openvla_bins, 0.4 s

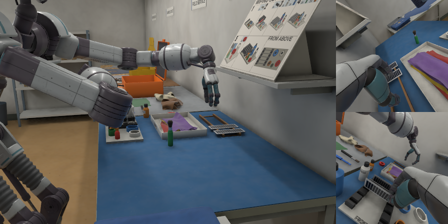R -229 4 1504, 14 91 40, 93 -26 26, 0, tips 22 48 153, 30 67 154, 5 65 154. L 210 -55 1550, 3 97 23, -19 -22 96, 64, tips 22 -16 154, 30 -100 154, 6 -101 155. Base. Camera 455, -2 -97 -25

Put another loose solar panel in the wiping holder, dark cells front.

128 131 129 128 128 128 0 128 128 128 128 128 128 128 128 128 128 128 128 128 128 128 139 128 128 128 128 128 128 128 128 128 128 128 128
